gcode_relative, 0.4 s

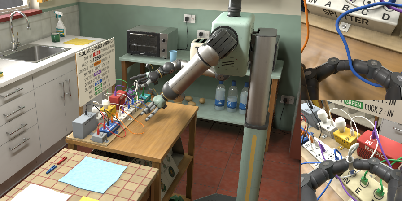R 631 -170 167, 70 59 -40, 64 -77 -1, 5, tips 0 -14 130, 23 88 141, 0 9 131, -23 87 141. L 534 -48 45, 69 30 -66, 27 -95 -15, 0, tips 0 9 128, 23 -89 140, 0 -3 129, -23 -84 142. Base. Camera -149 1865 947, 30 -88 -37, -95 -32 1

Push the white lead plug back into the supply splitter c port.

T1 G91 G1 X0.0 Y0.0 Z0.0 A0.0 B0.0 C0.0 S0.0
T2 G91 G1 X0.0 Y0.0 Z0.0 A0.0 B0.0 C0.0 S21.0
T2 M100 (thumb) 0.0 8.1 2.0
T2 M100 (index) 0.0 -3.3 -4.3
T2 M100 (middle) 0.0 -12.6 3.3
T2 M100 (ring) 0.0 -8.2 -7.3
